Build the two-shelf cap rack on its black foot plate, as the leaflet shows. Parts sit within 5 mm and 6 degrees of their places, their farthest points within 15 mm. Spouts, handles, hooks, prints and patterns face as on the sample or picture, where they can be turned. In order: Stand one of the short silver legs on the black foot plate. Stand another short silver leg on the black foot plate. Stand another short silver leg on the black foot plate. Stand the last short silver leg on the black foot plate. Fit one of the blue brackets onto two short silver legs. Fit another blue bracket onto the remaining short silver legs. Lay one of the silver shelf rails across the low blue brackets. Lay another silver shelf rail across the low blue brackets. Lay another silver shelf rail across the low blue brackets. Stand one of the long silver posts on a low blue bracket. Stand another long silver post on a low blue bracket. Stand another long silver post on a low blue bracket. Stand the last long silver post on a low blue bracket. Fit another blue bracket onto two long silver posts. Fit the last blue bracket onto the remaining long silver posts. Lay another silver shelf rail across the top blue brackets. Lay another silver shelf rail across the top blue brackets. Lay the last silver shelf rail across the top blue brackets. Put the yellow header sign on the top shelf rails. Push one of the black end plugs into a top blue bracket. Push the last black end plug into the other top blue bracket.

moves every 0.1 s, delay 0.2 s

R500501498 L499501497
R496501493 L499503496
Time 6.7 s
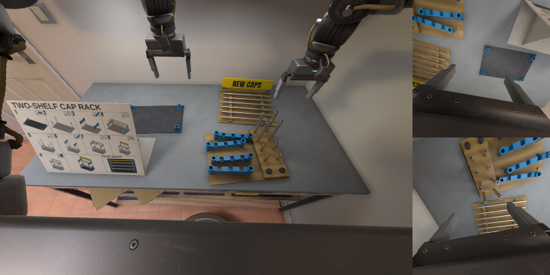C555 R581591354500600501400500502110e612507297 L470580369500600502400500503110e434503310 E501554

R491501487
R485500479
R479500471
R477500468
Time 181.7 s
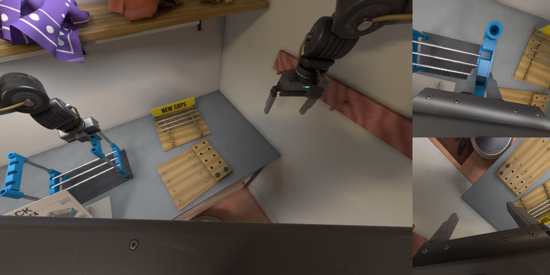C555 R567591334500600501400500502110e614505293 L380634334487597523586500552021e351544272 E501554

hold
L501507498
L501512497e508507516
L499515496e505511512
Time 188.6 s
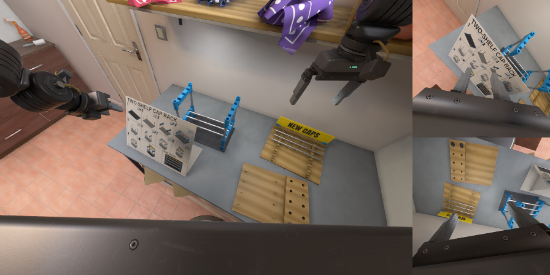C555 R578573326500600501400500501110e623495276 L414600344508582557597480515044e356534277 E501554

R502501497500501500500 L503500500 B500500508
hold
hold
hold
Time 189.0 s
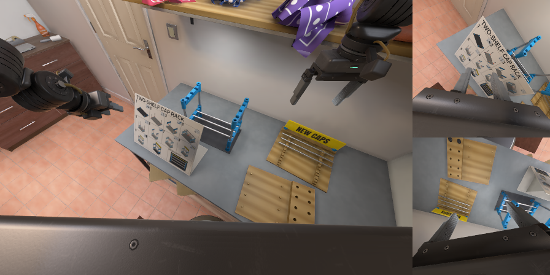C555 R578573326500600500400500502110e622495276 L415600344508582557597481515044e355533274 E501554

hold
hold
R500502498 L500501499
R500505497e492506511 L500505498e504505508
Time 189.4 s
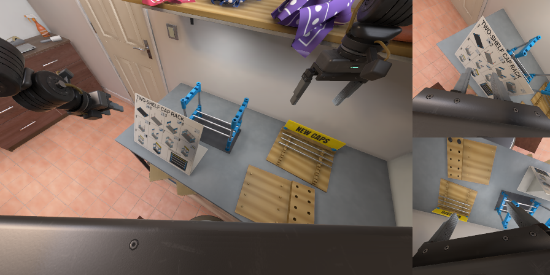C555 R578573326500600500400500502110e621495277 L415600344508582557597481515044e355533275 E501554

R500511497e492512511 L500510497e504511508
R499517498e492518511 L500516497e505518508
R499522499e492523512 L501522498e505522509
R499527499e493526513 L501527499e505525510
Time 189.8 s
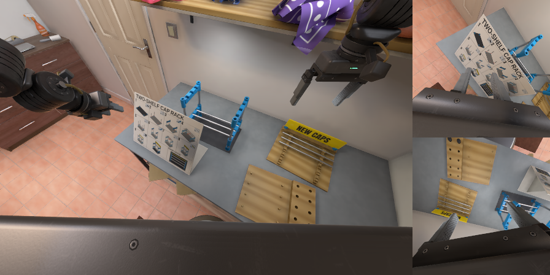C555 R578574326500600501400500502110e622494277 L415600344508582557597481515044e355533275 E501554

R500525498e493525512 L500525499e504523509
R500523497e493524511 L500523498e504522508
R500521497e492523511 L501521497e504522508
R499521497e492523511 L501521497e504522508
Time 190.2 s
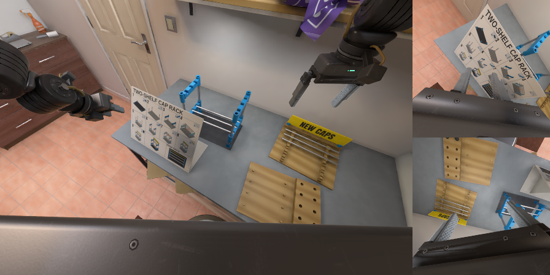C555 R578575326500600500400500502110e622496277 L415602344508582557597481515044e355534275 E501554

R499521498e492523511 L500521498e504522508
R499520499e492522510 L500519499e505521508
R500521499e492522510 L500520499e505521508
R500521498e492522510 L501520498e505521508
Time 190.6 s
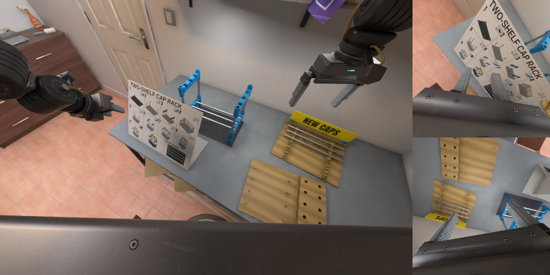C555 R578575326500600500400500502110e622495278 L415602344508582557597481515044e355533276 E501554

R500522497e493523510 L501521498e504522508
R499521497e493523510 L500521498e504521508
R499521498e493522510 L500521498e504521507
R499520498e492522510 L500519498e504521507
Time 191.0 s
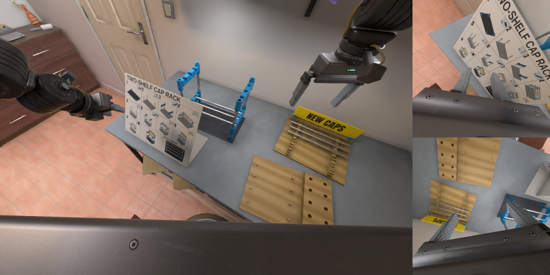C555 R578575326500600500400500502110e622495278 L415601344508582557597481515044e355533276 E501554

R500517498e491520508 L500516498e504519507
R500510498e491515508 L501510498e505513507
L501504498
hold
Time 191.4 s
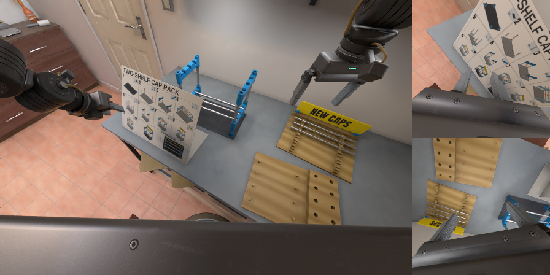C555 R578574326500600500400500502110e622495277 L415600344508582557597481515044e355534275 E501554

hold
R499502498
hold
R502503498500499500460
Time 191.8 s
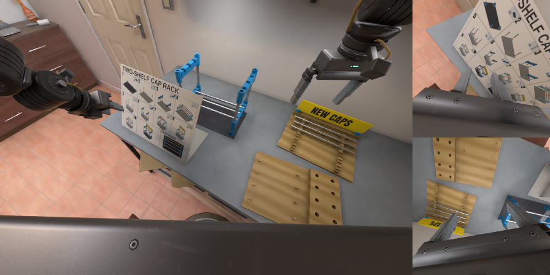C555 R578573326500600500400500502110e621495277 L415599345508582557597481515044e355533276 E501554

R511508499501496500460
R522515500501493500460
R535523502501489500500
R545530504502486500460
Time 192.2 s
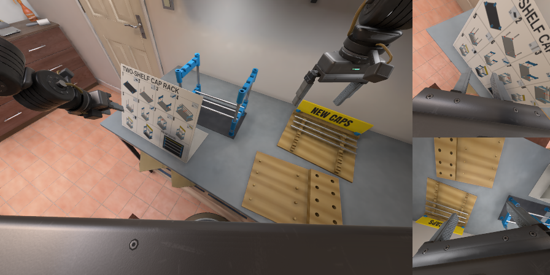C555 R581575327500600501400500498102e623496277 L415600344508582557597481515044e356533276 E501554

R550533504502484500464e522526499
R552534504502483500500e520525497
R552533504503483501500e518526498
R553534504503483501500
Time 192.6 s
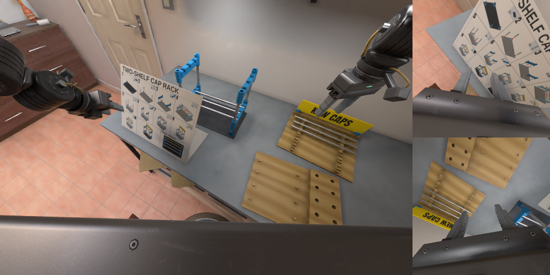C555 R600588329499600503403500476053e634506273 L415600344508582557597481515044e355533275 E501554

R553534505503483500500e516532502
R554535505502483500500e514535504
R553534505502483500500e510533506
R553534505502483501500e507531508
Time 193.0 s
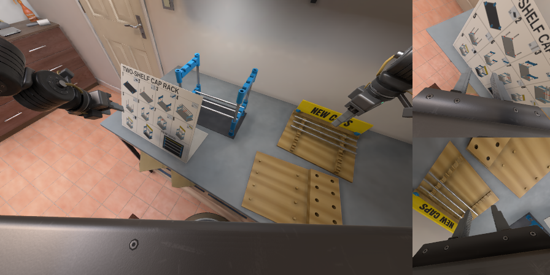C555 R620600331497600506411500455044e645519268 L415600345508582557597481515044e355533276 E501554

R553533504502483501500e503529513
R552533504502484501500e499526517
R548531504502485500500e494523524
R541527504502486500500e491519526
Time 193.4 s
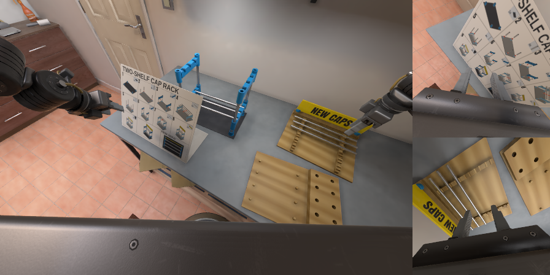C555 R643615334493600506425499434044e651533266 L415600344508582557597481515044e355533276 E501554

R529519503502490500500e490516526
R518511502502494500500e490513524
R508505500501497500500
hold
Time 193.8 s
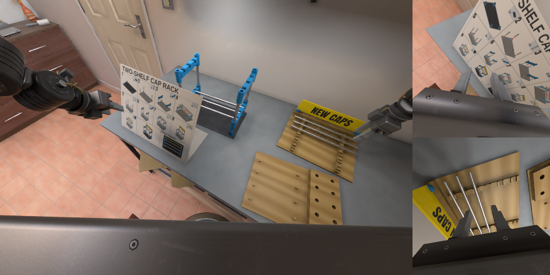C555 R660627336490599507440499420044e650541270 L415600344508582557597481515044e355533275 E501554

hold
hold
hold
hold
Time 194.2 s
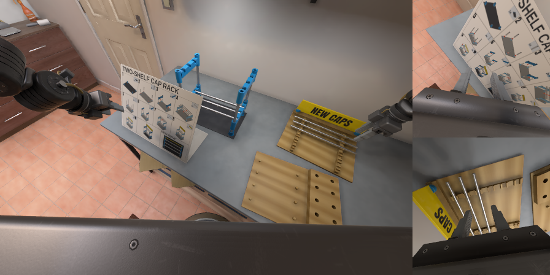C555 R663628336490599507442500419044e650543271 L415600344508582557597481515044e355533276 E501554

R498500499
hold
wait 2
R493507503501500502491
R485515508502500503500
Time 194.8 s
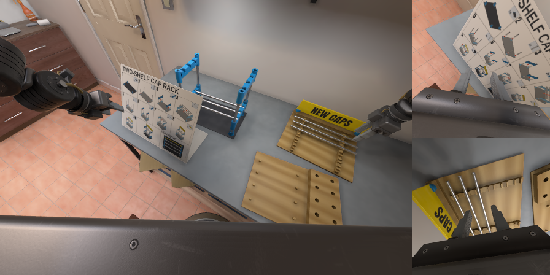C555 R663628337490599507442500419044e650543271 L415600344508582557597481515044e355533276 E501554

R478524514503499504500
R473529519504499505500
R471531520504499506500
R472530518504499505500
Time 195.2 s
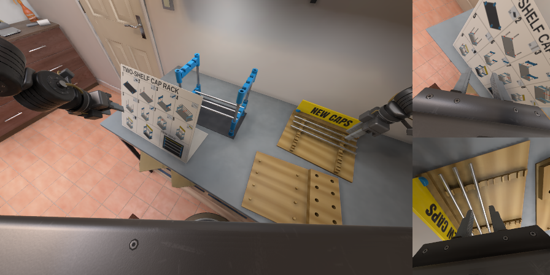C555 R657634341486599510442500418035e649546274 L415600345508582557597481515044e355533276 E501554

R481528511503500503500
R490526504502500502500 L500500498
R497521500
R499516498
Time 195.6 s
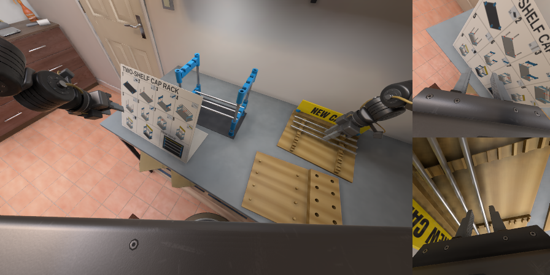C555 R647645349480597514443500418035e647554279 L415600344508582557597481515044e355533275 E501554

R500509498
R499503498
hold
R499500497500500500465
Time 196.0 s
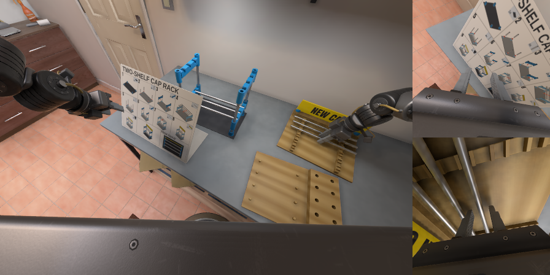C555 R646654350479597515443500418035e645558281 L415600344508582557597481515044e355533275 E501554

hold
hold
hold
hold
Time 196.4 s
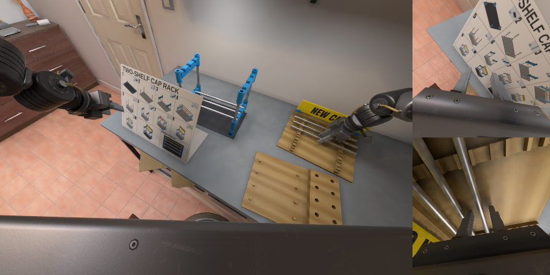C555 R646654350479597515443500418035e646558281 L415600345508582557597481515044e355533276 E501554

hold
hold
hold
R499489498
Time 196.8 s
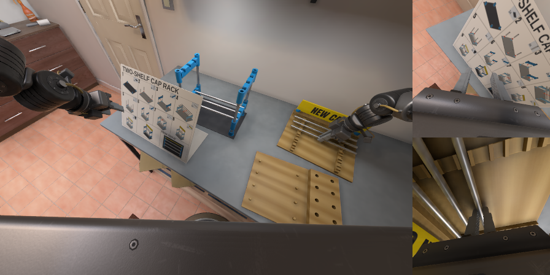C555 R646654349479597515443500418010e646558281 L415600344508582557597481515044e355533275 E501554

R497477498
R488467501502500498500
R475462503504499497500
R463458506506498496500
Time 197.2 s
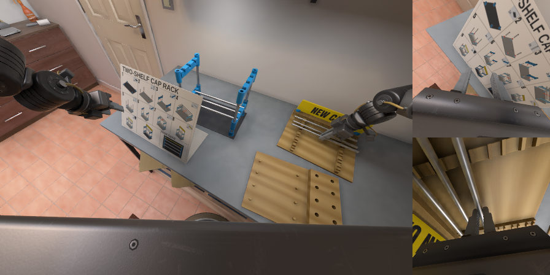C555 R645649349479597515443500418010e646556279 L415600344508582557597481515044e355533275 E501554

R456457508508498495500
R454457509508498495500
R454456510508498495500
R454456512508498496500
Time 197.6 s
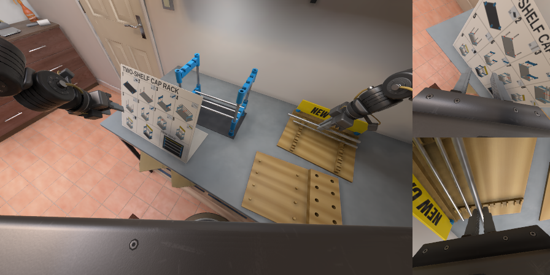C555 R631632353485596523445511417010e649548274 L415600345508582557597481515044e355533276 E501554

R455456513507498496500
R456455515507498496500e476474530
R457455516507498496500
R457454517507499496500
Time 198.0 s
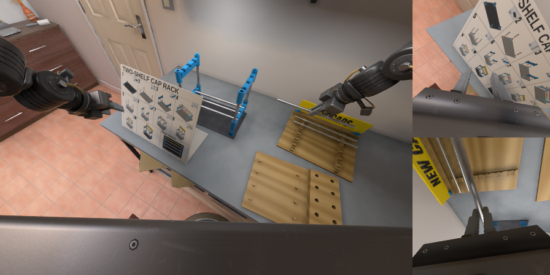C555 R614615357490594533448524418010e647541277 L415600345508582557597481515044e355533276 E501554

R457455518506499496500
R455460521506498496500
R452466525507498496500e453471534
R450473530507499496500e447471534
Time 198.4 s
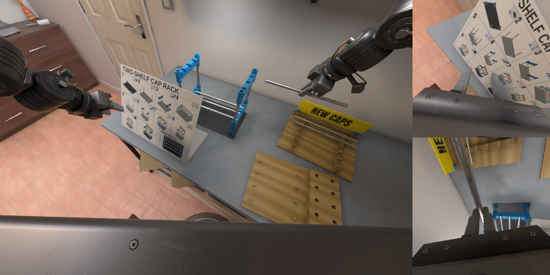C555 R593592366496590543452536420010e636528287 L415600345508582557597481515044e355533276 E501554

R449478532507499496500e444480535
R449481535506498497500e441489535
R451482537506499497500e439494532
R453482539506499498500e436498530
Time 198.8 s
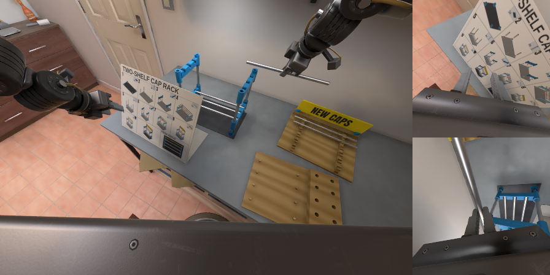C555 R572580379500585552457547423010e617516299 L415600345508582557597481515044e355533276 E501554

R455481540505499498500
R460482537504499498500
R465484533503499498500
R475489524503500499500
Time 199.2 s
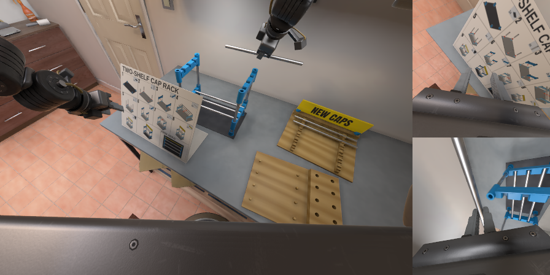C555 R554573394502582557459553425010e592512309 L415600344508582557597481515044e355533275 E501554

R485494514
R495498505501500500500
hold
hold
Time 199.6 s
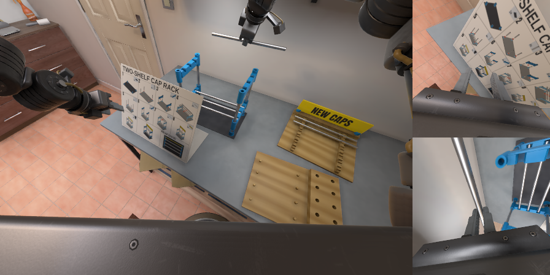C555 R539566409503580561461557427010e573512313 L415600344508582557597481515044e356533275 E501554

hold
hold
hold
hold
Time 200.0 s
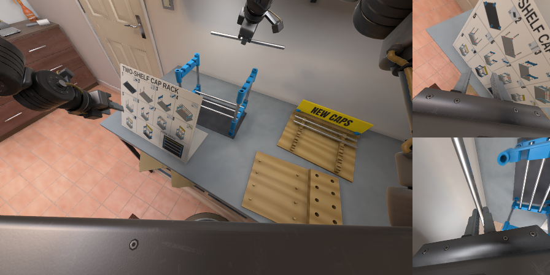C555 R539566409503579561461557428010e572513313 L415600344508582557597481515044e355533275 E501554

R502502497
hold
R501502496
hold
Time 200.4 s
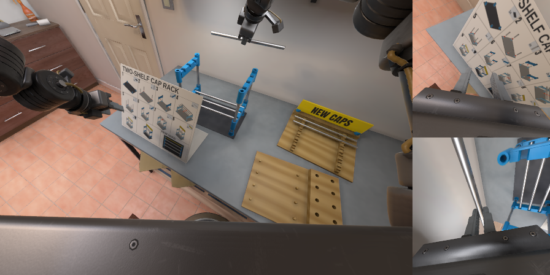C555 R539566410503579561461557428010e572513313 L415600344508582557597481515044e355533275 E501554

hold
R492509495
R483518494500500499500
R475527493
R471531492499500498500
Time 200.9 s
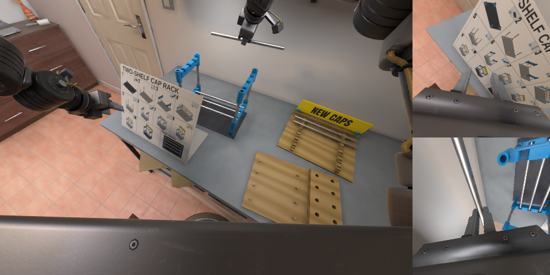C555 R539566409503579561461557428010e572513314 L415600344508582557597481515044e355533275 E501554

R470532491
R472531491499500499500
R478527492
R484522493500500499500e475519505
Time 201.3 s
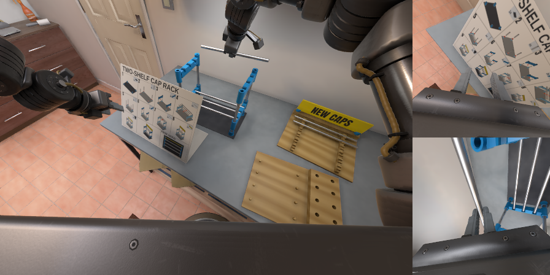C555 R526579407505580560463557427010e564519316 L415600344508582557597481515044e355533275 E501554

R492518495e481516504
R496513497
R497508498
R497504499500500501500
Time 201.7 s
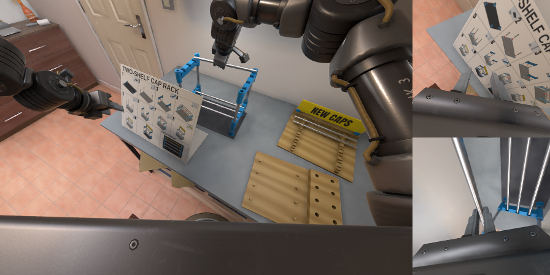C555 R519588406506580560464558427010e558524318 L415600344508582557597481515044e355533275 E501554

R498504498501500502500
R500504497501500503500
R501507497501500502500
R501510497501500501500
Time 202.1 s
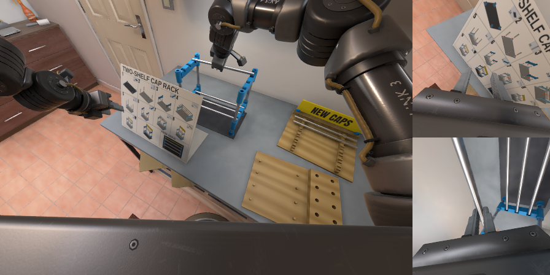C555 R517591407505580560463558427010e557526318 L415600344508582557597481515044e355533275 E501554

R501513497
R502513498
R502507498
R502503497
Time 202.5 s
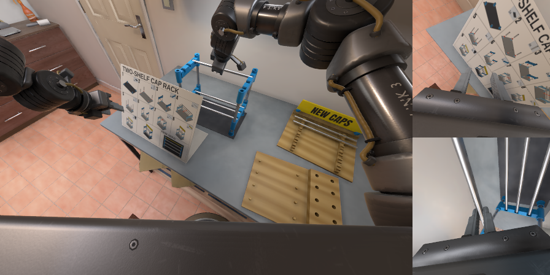C555 R517595407503579562461558428010e559528320 L415600345508582557597481515044e355533276 E501554

R501502497
hold
hold
hold
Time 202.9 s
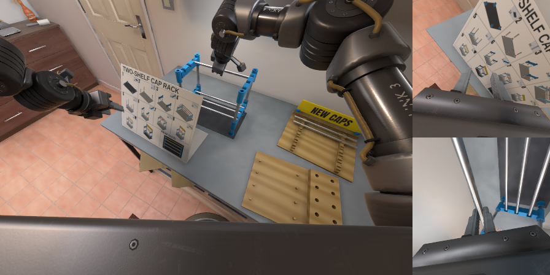C555 R517595407503579562462558428010e560528320 L415600345508582557597481515044e355533276 E501554

R501502497499500500523
hold
hold
hold
hold
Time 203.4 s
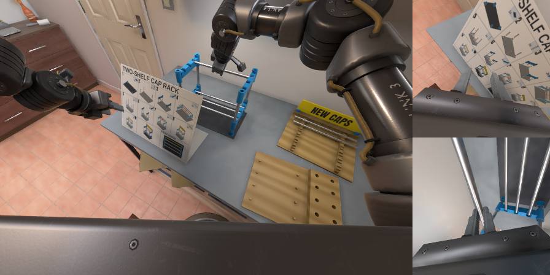C555 R517595407503579561461557428010e560529320 L415600345508582557597481515044e355533276 E501554

R501501497
R500497495
R498492491
R498484490
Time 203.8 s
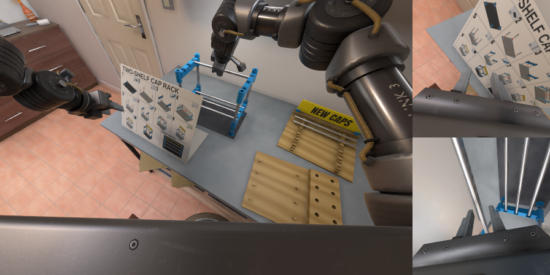C555 R517595407503579561462557428033e560529320 L415600344508582557597481515044e355533275 E501554

R499477493
R508473490499501500511
R524476480496502499500
R539483471494503499500e527485494
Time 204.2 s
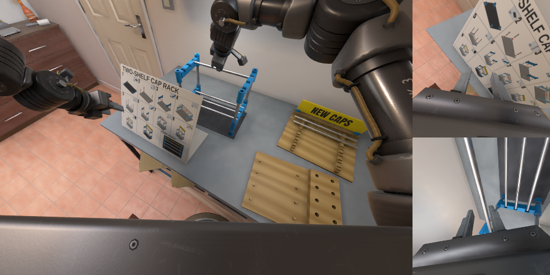C555 R516587404503579561462557428033e560524318 L415600344508582557597481515044e355533275 E501554

R550492464492504500500e537487494
R555498462491504500500e539483489
R555500462491504499500e536481485
R555506463491504499500e537490487
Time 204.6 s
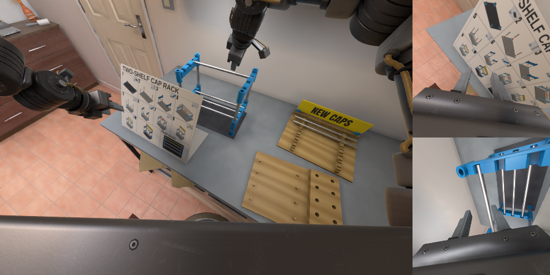C555 R534580393506584554459551425044e574516315 L415600345508582557597481515044e355533275 E501554

R554516466492504499500
R556524469492504499500
R556528472493503500500
R556528473493503500500
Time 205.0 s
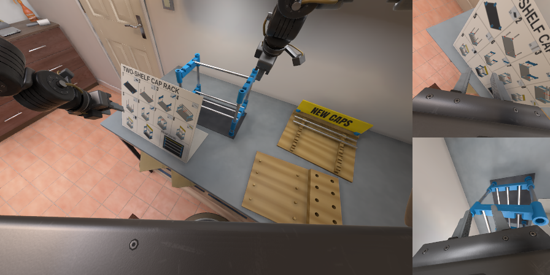C555 R558584379510589544455543422044e594509307 L415600345508582557597480515044e356533276 E501554

R555526474493503500500e534518490
R555525475494503500500e532517488
R556525476495503500500e531519487
R556525479495503500500e528520487
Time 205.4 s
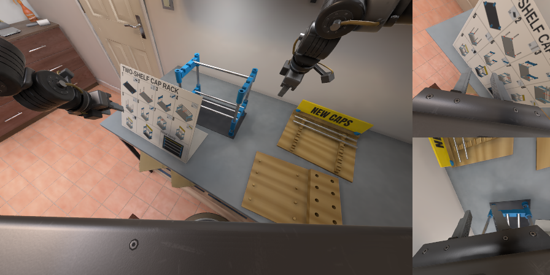C555 R581595368511593534452535420044e613515301 L415600344508582557597481515044e355533275 E501554

R557525481495502500500e525521488
R558524482495502500500e523521488
R558523484496502500500e521524489
R559523485496502500500
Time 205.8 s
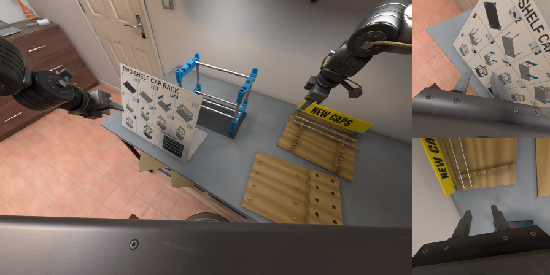C555 R606606360512596527449529419044e630522291 L415599345508582557597481515044e355533275 E501554

R559524487497502500500
R559524489497502500500
R559523490497502499500
R556521492498501499500
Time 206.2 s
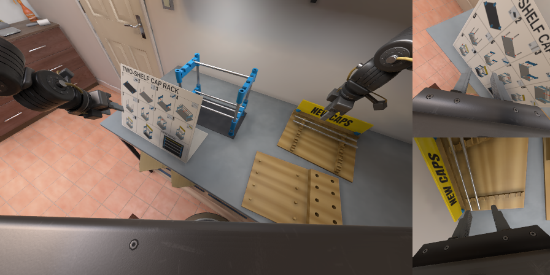C555 R632616355512597521446524419044e641532282 L415600345508582557597481515044e355533275 E501554

R552520493499501499500
R543516495499501500500
R529511497e493515515
R515506498
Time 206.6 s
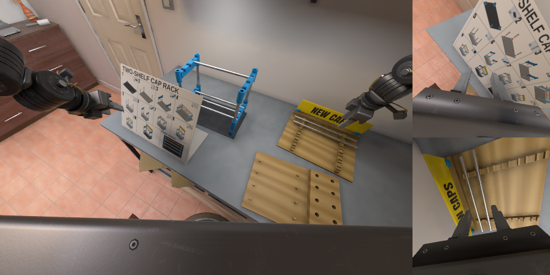C555 R653624352513598517445522419044e646539278 L415600344508582557597481515044e355533275 E501554

R505502497
R500499498
hold
hold
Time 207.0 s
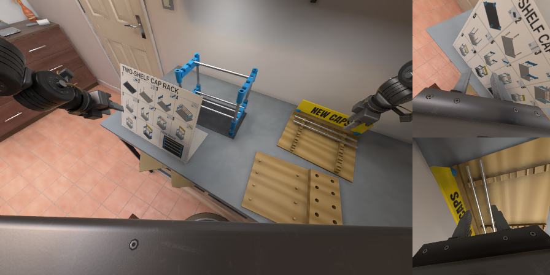C555 R662628352513598517445521419044e646542278 L415600344508582557597481515044e355533275 E501554

hold
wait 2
R498500498
hold
hold
